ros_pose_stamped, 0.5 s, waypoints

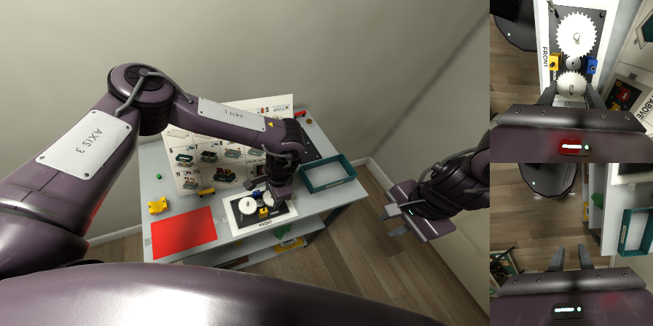R 339 -305 191, 0 0 -100, 89 46 0, 26. L 435 -32 58, 0 0 -100, 89 46 0, 55. Base. Head 9 56. Camera 127 8 689, 56 9 -83, 16 -99 0
right_pose: {position: {x: 0.3395, y: -0.3049, z: 0.1912}, orientation: {x: 0.520, y: 0.854, z: 0.001, w: 0.002}}
right_gripper: {position: 0.0265}
left_pose: {position: {x: 0.4347, y: -0.0322, z: 0.0575}, orientation: {x: 0.519, y: 0.855, z: 0.001, w: 0.000}}
left_gripper: {position: 0.0546}
base: {forward: 0.0000, left: 0.0000, turn_left: 0.000}
head: {pan: 0.160, tilt: 0.969}

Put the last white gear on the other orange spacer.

right_pose: {position: {x: 0.3393, y: -0.3049, z: 0.1913}, orientation: {x: 0.519, y: 0.854, z: 0.001, w: 0.002}}
left_pose: {position: {x: 0.4342, y: -0.0315, z: 0.0534}, orientation: {x: 0.519, y: 0.855, z: 0.002, w: 0.001}}
left_gripper: {position: 0.0665}
base: {forward: 0.0000, left: 0.0001, turn_left: 0.000}
head: {pan: 0.157, tilt: 0.969}
